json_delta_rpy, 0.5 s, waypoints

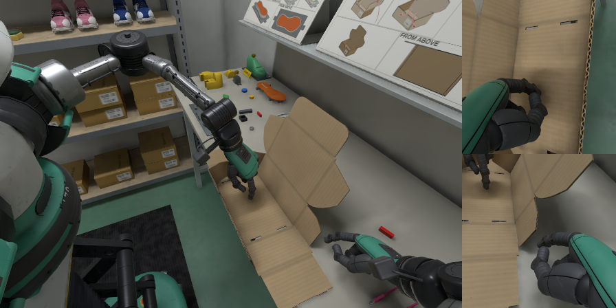R 578 -235 868, -35 19 -92, 49 87 0, 0, tips 33 78 95, 29 110 121, 5 41 64, -10 37 59, -22 38 54. L 472 69 878, -15 37 -91, -64 66 38, 0, tips 33 -78 94, 28 -107 123, 5 -41 64, -10 -38 59, -22 -38 54. Base. Camera 305 -367 1371, 27 72 -64, 92 -38 -4

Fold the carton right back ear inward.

{"right": {"position": {"x": 5.9, "y": 23.7, "z": -2.2}, "rotation": {"roll": 0.0, "pitch": 0.1, "yaw": 0.0}, "thumb": {"thumb_x": 0.1, "thumb_y": 0.1, "thumb_z": -0.1}, "index": {"index_x": 0.1, "index_y": 0.2, "index_z": -0.1}, "middle": {"middle_x": 0.0, "middle_y": -0.8, "middle_z": 0.7}, "ring": {"ring_x": 0.0, "ring_y": 0.1, "ring_z": -0.2}, "little": {"little_x": 0.1, "little_y": 0.0, "little_z": 0.0}}, "left": {"position": {"x": -1.2, "y": 2.8, "z": -6.4}, "rotation": {"roll": 1.4, "pitch": 1.2, "yaw": 0.1}, "thumb": {"thumb_x": -0.1, "thumb_y": -0.1, "thumb_z": -0.2}, "index": {"index_x": 2.0, "index_y": -7.1, "index_z": -3.2}, "middle": {"middle_x": 0.0, "middle_y": 0.4, "middle_z": 0.4}, "ring": {"ring_x": -0.4, "ring_y": -0.2, "ring_z": 0.5}, "little": {"little_x": 0.5, "little_y": -0.2, "little_z": 0.2}}, "base": {"forward": 0.1, "left": 0.0, "turn_left": 0.0}}
